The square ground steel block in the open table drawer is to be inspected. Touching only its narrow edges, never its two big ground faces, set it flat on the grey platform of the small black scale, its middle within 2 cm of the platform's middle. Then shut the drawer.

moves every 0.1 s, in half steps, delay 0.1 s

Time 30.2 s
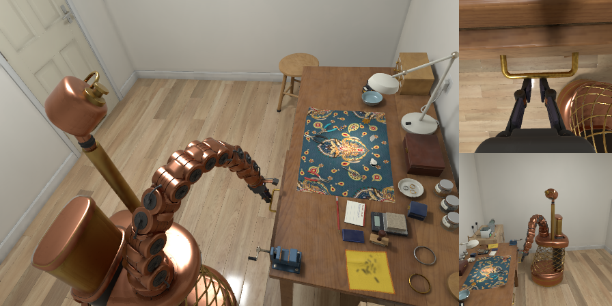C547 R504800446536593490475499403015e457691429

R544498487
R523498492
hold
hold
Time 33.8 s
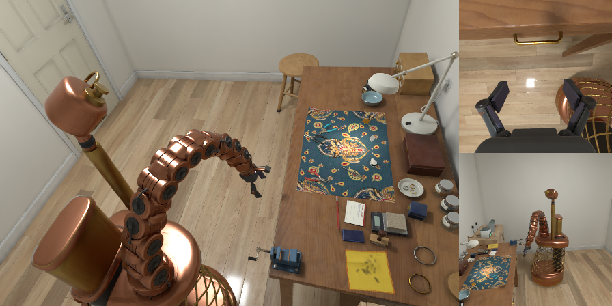C547 R495779448538592490475500403096e448675425

hold
hold
hold
hold
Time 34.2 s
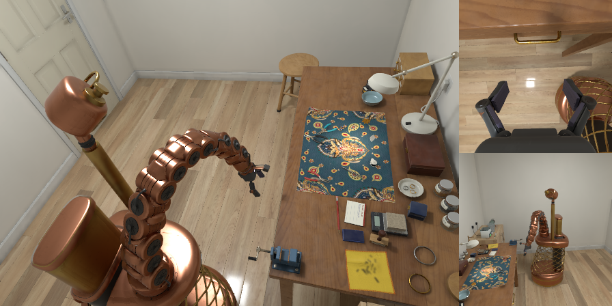C547 R494778448538592490475500403096e447673425

hold
hold
hold
hold
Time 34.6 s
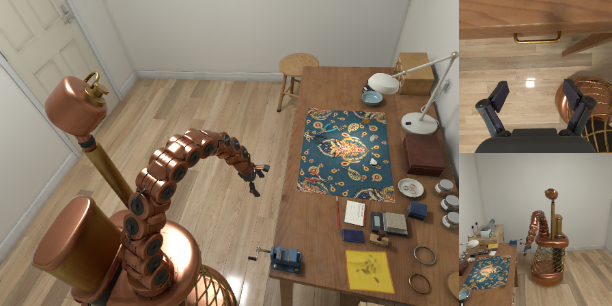C547 R494778448538592490475500403096e447673425

hold
hold
hold
hold
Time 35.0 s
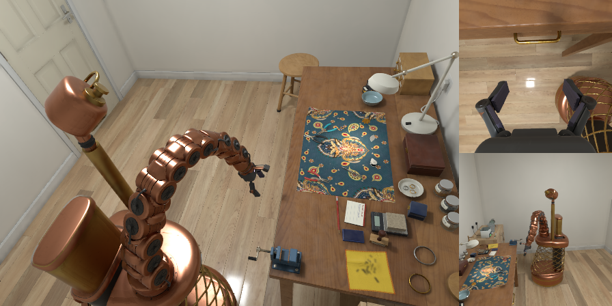C547 R494778448538592490475500403096e447673425

done
